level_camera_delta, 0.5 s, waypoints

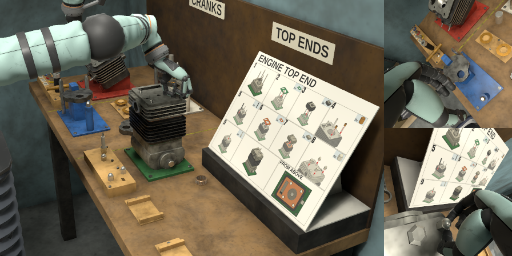R -31 488 1171, -1 100 1, 89 1 -45, 4, tips 10 27 89, 15 51 91, 6 37 58. L -329 430 1402, 19 91 -38, 42 -42 -80, 32, tips 13 -16 105, 20 -61 105, 5 -62 105. Base. Camera 1477, 1 44 90, 100 -2 0

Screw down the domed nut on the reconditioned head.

R500497503498526499508t502495501i500506500m500500501 L500500501500500500501t500500500i500500500m500500500 B500500500
